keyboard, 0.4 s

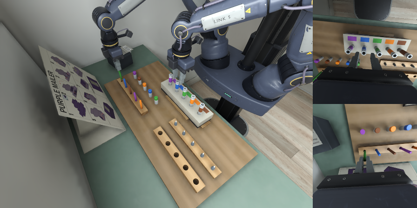R -206 480 586, 0 100 -1, 55 0 -84, 8. L 77 464 480, 0 100 0, 54 0 -84, 34. Camera 611, -3 80 60, 100 4 0

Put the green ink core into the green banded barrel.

R> d61 r37 s29 x8 L> d22 r9 s72 x4
